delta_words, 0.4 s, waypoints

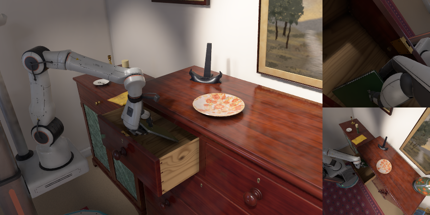R -103 664 1090, 38 73 57, -59 67 -46, 8, tips 22 51 176, 30 80 179, 6 80 178, -18 80 173, -40 81 156. Camera 1753, -3 46 89, 100 6 0

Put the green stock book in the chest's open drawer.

R right 4 down 39 away 4 tipleft 1 close 4t500501499i500499500m500500500r500500500l500500500
